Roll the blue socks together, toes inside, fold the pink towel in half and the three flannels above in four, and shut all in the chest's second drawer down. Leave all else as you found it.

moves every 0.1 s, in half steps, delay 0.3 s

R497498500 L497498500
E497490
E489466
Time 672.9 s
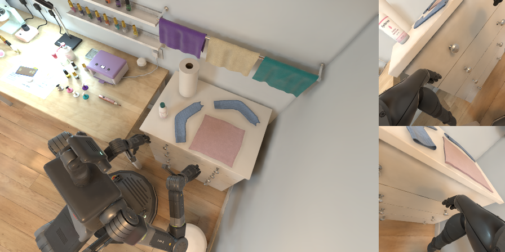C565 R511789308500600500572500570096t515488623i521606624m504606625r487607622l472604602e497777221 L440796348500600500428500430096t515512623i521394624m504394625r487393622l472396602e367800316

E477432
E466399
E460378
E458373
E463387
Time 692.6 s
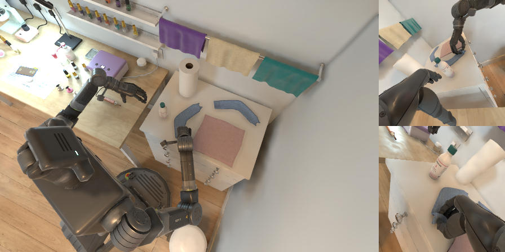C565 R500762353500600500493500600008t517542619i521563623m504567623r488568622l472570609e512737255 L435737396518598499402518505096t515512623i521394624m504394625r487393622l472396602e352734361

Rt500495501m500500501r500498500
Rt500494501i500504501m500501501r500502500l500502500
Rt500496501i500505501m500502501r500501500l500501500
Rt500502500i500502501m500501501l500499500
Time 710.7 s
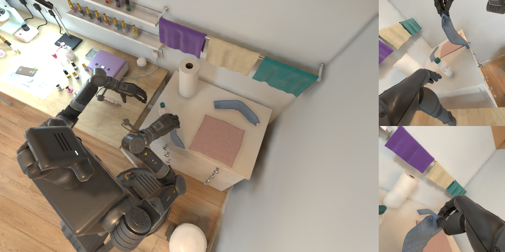C565 R490705350543582538561443555000t515546621i520560625m504558625r488554622l472556609e494736283 L435737395518598499402518505096t515512623i521394624m504394625r487393622l472396602e352734361

R532534534494498508500e523494493
R532534531494500508500
R529534531492500509500
R529534528492500509500
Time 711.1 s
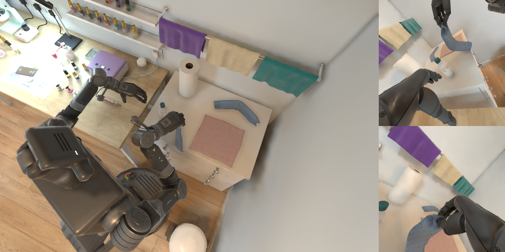C565 R496713357537586535563449559000t515546621i520560625m504558625r488554622l472556609e495738279 L435737395518598499402518505096t515512623i521394624m504394625r487393622l472396602e352734361

R529532528494500508500
R529534528494500508500
R529534531494500508500
R529534531492500509500
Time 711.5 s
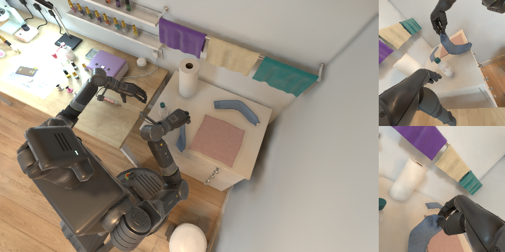C565 R501720363532590530566457562000t515546621i520560625m504558625r488554622l472556609e497737279 L435737396518598499402518505096t515512623i521394624m504394625r487393622l472396602e352734361

R529532531492500509500
R530532530494500508500
R530532530494500508500e510488510
R529534528494500508500e511486512
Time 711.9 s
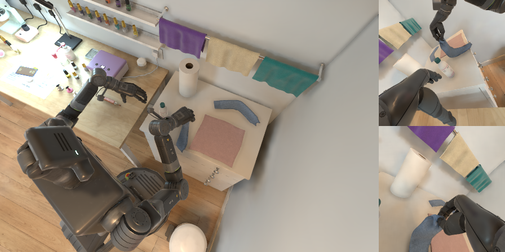C565 R506727369526593525568464564000t515546621i520560625m504558625r488554622l472556609e497737280 L435737396518598499402518505096t515512623i521394624m504394625r487393622l472396602e352734361

R530532530494500508500e520480514
R529534531492500509500e524476515
R529532531492502509500e521476519
R530532530492502509500i500483494
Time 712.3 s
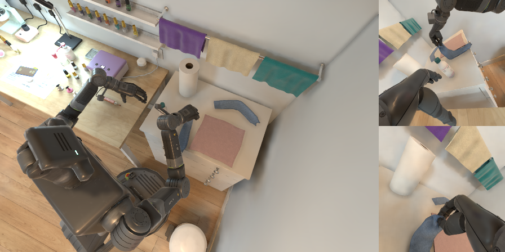C565 R512734375521596520570471565000t515546621i520560625m504558625r488554622l472556609e498735282 L435737396518598499402518505096t515512623i521394624m504394625r487393622l472396602e352734361

R530532530492502509500
R529532531492502509500
R529530531492504509500m500493497
R529532531492504509500r500499500e509470528
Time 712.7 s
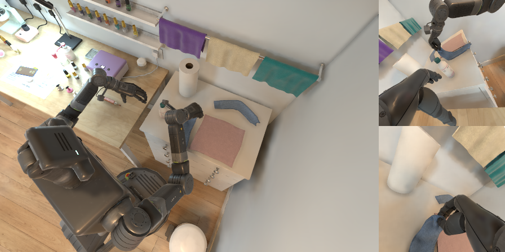C565 R517741382515598514572479566000t515546621i521560625m504558625r488554622l472556609e502730285 L435737396518598499402518505096t515512623i521394624m504394625r487393622l472396602e352734361

R530532530492504509500i499483493e519462528
R530532530492502509500l501499500e521456528
R532532531494502508500e516454531
R530530532494502508500e511452534
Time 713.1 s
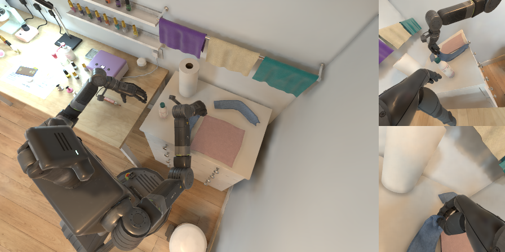C565 R523748388509599508575488565000t515546621i521559626m504557625r488553622l472556609e502726291 L435737396518598499402518505096t515512623i521394624m504394625r487393622l472396602e352734361

R525526526495504506500e508456532
R519520521495502506500e503458531
R517514514496502505500e502466523
R512508510e499474517
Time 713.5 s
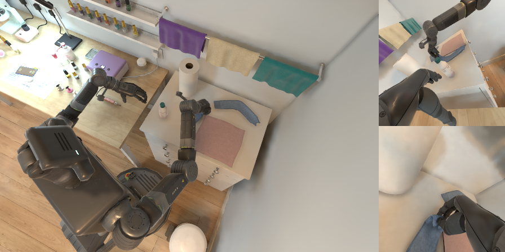C565 R528755394503600502576496564000t516546621i523559625m504557625r488553622l473555609e505717297 L435737396518598499402518505096t515512623i521394624m504394625r487393622l472396602e352734361

R506504505
hold
hold
hold
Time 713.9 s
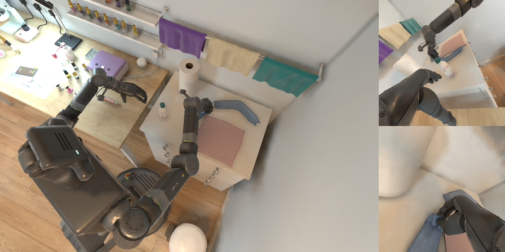C565 R531758397501600500577500564000t516546621i523559625m504557624r488553622l473555609e506710302 L435737396518598499402518505096t515512623i521394624m504394625r487393622l472396602e352735361

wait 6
R501498498500502500500
R501498498500504500500e502492504
R498496499502506501500e503488505
R500498497502508501500e503488505
R498498496500510500500e499490507
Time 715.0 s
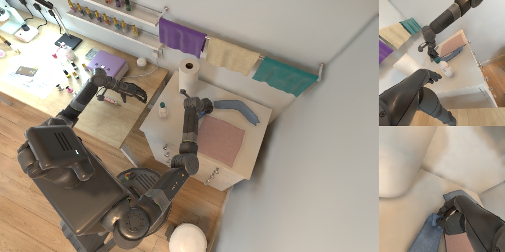C565 R531758397501600500577499563000t516546621i523559625m504557625r488553622l473555609e505709302 L435737396518598499402518505096t515512623i521394624m504394625r487393622l472396602e352734361

R497500497500512500500e497490510
R496498499500512500500
R497498497500514500500
R497500497499514502500e493486512
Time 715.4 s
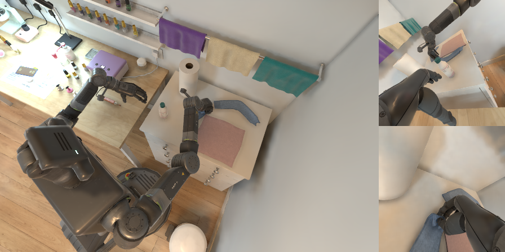C565 R531758397500600500581499559000t516546621i523559625m504557625r488553622l473555609e506707303 L435737396518598499402518505096t515512623i521394624m504394625r487393622l472396602e352734361

R496500499502512501500
R498498499500512500500
R497498497500512500500e491486511
R498498499500512500500
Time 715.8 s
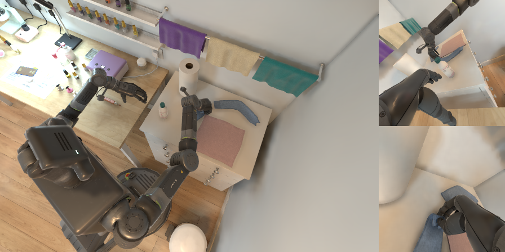C565 R531759398500600500586500552000t516546621i523559625m504557625r488553622l473555609e505706305 L435737396518598499402518505096t515512623i521394624m504394625r487393622l472396602e352734361

R500500497500510500500
R497498497500508500500e497488507
R500496497e501486506
hold
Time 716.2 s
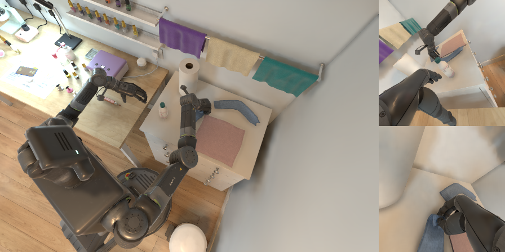C565 R530759398500600500590500544000t516546621i523559625m504557625r488553622l473555609e504703307 L435737396518598499402518505096t515512623i521394624m504394625r487393622l472396602e352734361

hold
hold
hold
hold
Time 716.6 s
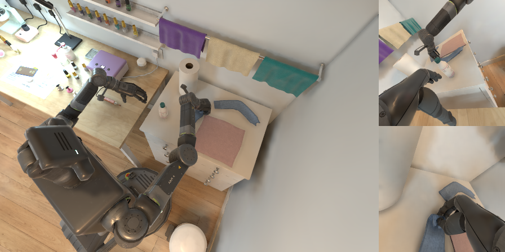C565 R530759398500600500591500541000t515546621i523559625m504557625r488553622l473555609e503701308 L435737396518598499402518505096t515512623i521394624m504394625r487393622l472396602e352734361

R500498497
R498498496
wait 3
Rt503520490
Rt502509496i498492497m500500499r499506501l499506501
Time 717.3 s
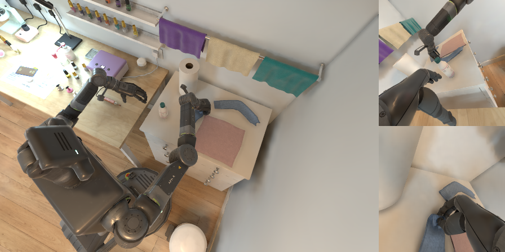C565 R530759398500600500591500541000t515546621i523559625m504557625r488553622l473555609e503702308 L435737396518598499402518505096t515512623i521394624m504394625r487393622l472396602e352734361

Rt500488502i498507500m500511501r500514501l499514501
Rt500473503i499516500m500514500r500518500l500520500
Rt500471503i499518500m500514501r500518499l500516499
Rt500481501i500512500m500510500l501510499
Rt500493500i500504500l500505500
Rt500499500
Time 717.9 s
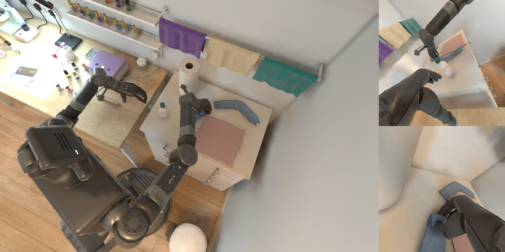C565 R530759398500600500591500541026t516528624i521570626m504569625r487569622l472572610e503702308 L435737396518598499402518505096t515512623i521394624m504394625r487393622l472396602e352734361

Rl500501500
hold
R500496497
R501486498
R503474500502502501500e509484502
R506464499e517476501
R508460496503504503500e523472498
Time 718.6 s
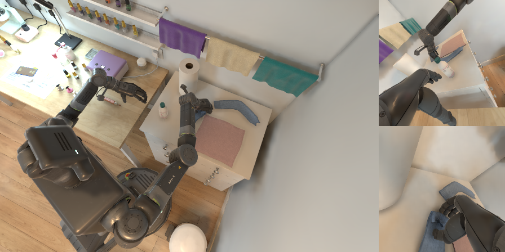C565 R530759398500600500591500541045t515517625i521577625m504577625r487577622l472579609e503702308 L435737396518598499402518505096t515512623i521394624m504394625r487393622l472396602e352734361

R509462492507506503500e529480490
R512466489512510504500e532486482
R511476483513512506500
R511478480513514506500
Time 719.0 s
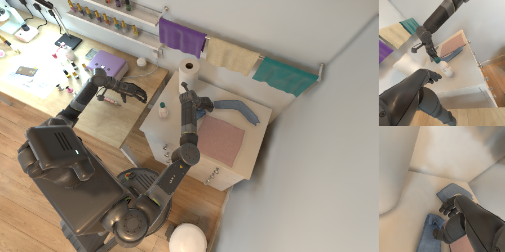C565 R530753398499600501592500540045t515517625i521577625m504577625r487577622l472579609e506698307 L435737396518598499402518505096t515512623i521394624m504394625r487393622l472396602e352735361

R511484480511512506500
R508490483507508503500
hold
hold
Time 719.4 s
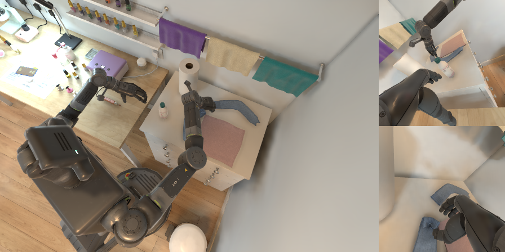C565 R533748396497599510594500533045t515517625i521577625m504577625r487577622l472579609e513697303 L435737396518598499402518505096t515512623i521394624m504394625r487393622l472396602e352734361

hold
hold
hold
R500496497
Re506502499 L500496497e501504506
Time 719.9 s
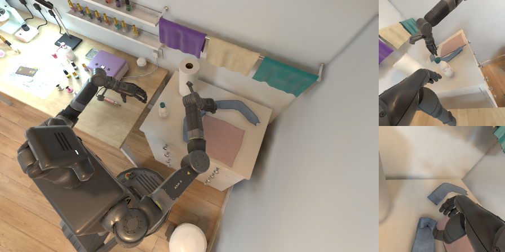C565 R534747394496599513596501529045t515517625i521577625m504577625r487577622l472579609e515698301 L435737396518598499402518505096t515512623i521394624m504394625r487393622l472396602e352734361

Le501508508
Re510512500 L500496497e503512513
R501494498e510514500 Le504514514
Re513518500 Le505518517
R500494497e514522501 L500494497e505520522
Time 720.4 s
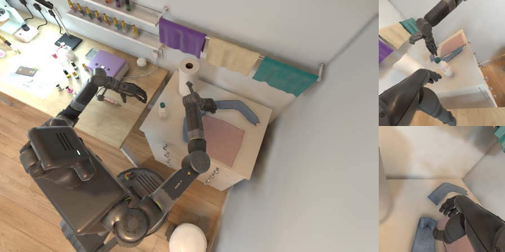C565 R533747394495599513596501530045t515517625i521577625m504577625r487577622l472579609e516698301 L435737396518598499402518505096t515512623i521394624m504394625r487393622l472396602e352735361

Re517524501 Le505522525
Re517526504 Le506526528
Re519528505 Le509526530
Re521532506 Le509528533
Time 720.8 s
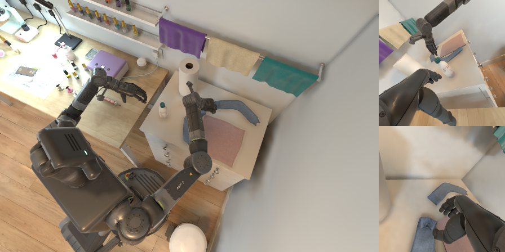C565 R533747394495599513596500529045t515517625i521577625m504577625r487577622l472579609e519702301 L435737396518598499402518505096t515512623i521394624m504394625r487393622l472396602e352738365

Re521532506 Le509528536
Re522534508 Le510528539
Re521534509 Le511528540
Re520534511 Le511524540
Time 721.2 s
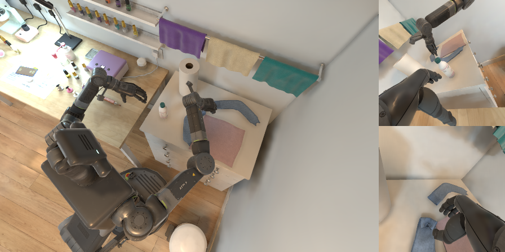C565 R533747394496599513596500529045t515517625i521577625m504577625r487577622l472579609e522707302 L435737396518598499402518505096t515512623i521394624m504394625r487393622l472396602e354744370

Re520534511 Le511524540
Re518532512 Le510522539
Re518532512 Le511520537
Re516528513 Le509516536
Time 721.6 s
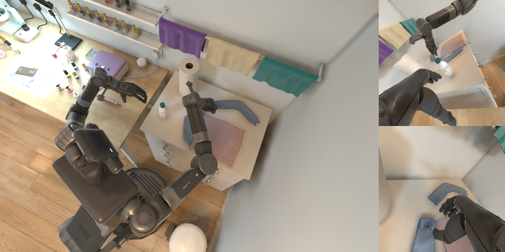C565 R533747394495599513596500530045t515517625i521577625m504577625r487577622l472579609e527714303 L435737396518598499402518505096t515512623i521394624m504394625r487393622l472396602e356749378

R500498497e516526513 Le508514532
Re513524513 L500498497e507512529
R500500497e511522512 L500500497e507512523
Re508518509 Le505510519
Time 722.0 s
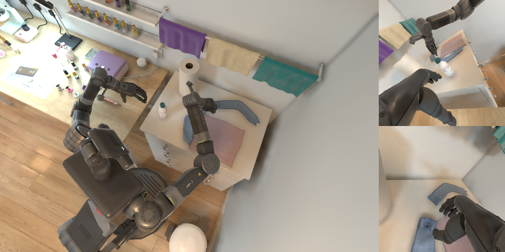C565 R533747394496599513596500530045t515517625i521577625m504577625r487577622l472579609e530720306 L435737396518598499402518505096t515512623i521394624m504394625r487393622l472396602e358753385

hold
R500500497e503510505 L501500498e502504510
Le502504507
hold
